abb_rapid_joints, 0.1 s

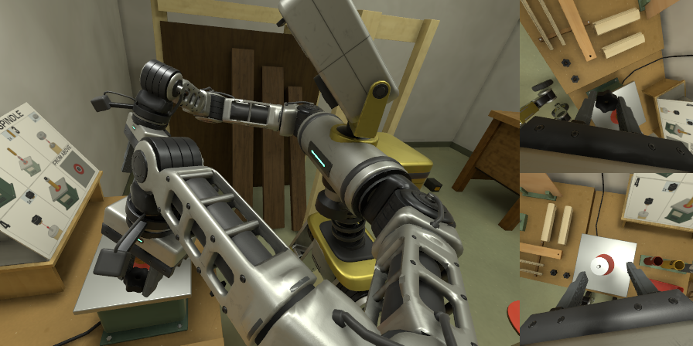R joints 90 19 -64 91 -107 101 42, 512 -36 382, 36 14 -92, 41 -91 2, 70. L joints 104 49 -87 109 -91 90 116, 469 191 344, 29 -2 -96, 79 -56 25, 36. Torso joints 426. Base. Camera 375 458 695, -23 -82 -52, -97 21 10
T_ROB_R: MoveAbsJ [90.1,19.4,-64.1,90.9,-107.2,100.6,41.8], vmax, fine, tool0;
T_ROB_R: g_MoveTo 70.0;
T_ROB_L: MoveAbsJ [103.8,49.0,-86.9,108.7,-91.1,90.3,115.7], vmax, fine, tool0;
T_ROB_L: g_MoveTo 35.9;
Set_torso [425.6];
Set_base [0.0,0.0,0.0];

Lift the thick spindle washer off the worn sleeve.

T_ROB_R: MoveAbsJ [87.0,16.0,-66.6,87.2,-107.6,98.8,41.6], vmax, fine, tool0;
T_ROB_L: MoveAbsJ [103.8,48.9,-86.9,108.6,-91.1,90.4,115.8], vmax, fine, tool0;
T_ROB_L: g_MoveTo 24.9;
Set_base [-0.1,0.0,0.0];
